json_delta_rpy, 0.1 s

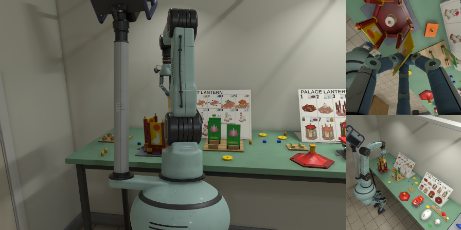R 367 148 1093, -1 0 -100, 54 -84 -1, 0, tips 0 -9 147, 5 5 145, -6 4 146. Base. Camera -925 -195 1274, 95 24 -21, 24 -97 -4

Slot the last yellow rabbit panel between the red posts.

{"arm": {"position": {"x": -0.3, "y": -0.4, "z": -2.2}, "grip": 0.02}}
